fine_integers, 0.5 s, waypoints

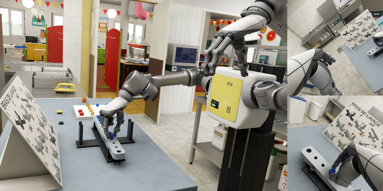R 734 89 78, 0 0 -100, 98 22 0, 4, tips 16 36 133, 19 63 136, 7 49 68, -11 47 60. L 538 439 386, 0 0 -100, -100 0 0, 104, tips 9 10 133, 25 -112 135, 7 -113 135, -11 -113 131. Base. Camera 964 911 440, -39 -89 -23, -92 38 9
73398,8914,7769,19607,24542,24,410,1618,3574,13340,1937,6343,13555,689,4864,6793,-1068,4682,6032,53799,43862,38597,22200,-22194,0,10370,877,991,13309,2491,-11246,13485,652,-11257,13531,-1132,-11316,13132,0,0,0

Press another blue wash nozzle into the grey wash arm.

73414,8934,6845,19609,24546,14,0,2622,5483,12664,2007,4411,12795,687,4866,6784,-1067,4688,6031,53869,43883,38560,22200,-22196,-7,10370,877,991,13309,2491,-11246,13485,652,-11257,13531,-1132,-11316,13132,2,-6,1
